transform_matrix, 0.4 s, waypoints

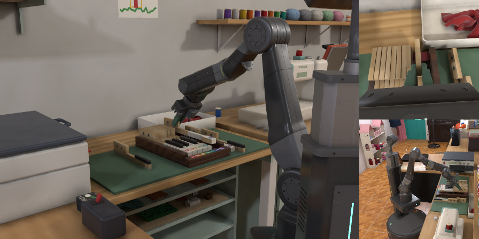R 563 360 100, 48 42 -77, 66 -75 0, 12. Base. Camera -905 351 469, 97 0 -24, 0 -100 0
matrix: 0.580 0.659 0.480 0.563 0.505 -0.752 0.423 0.360 0.639 -0.003 -0.769 0.100; gripper: 0.012
base: 0.000 0.000 0.000

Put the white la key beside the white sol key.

matrix: 0.580 0.659 0.479 0.563 0.506 -0.752 0.422 0.359 0.639 -0.003 -0.769 0.091; gripper: 0.000
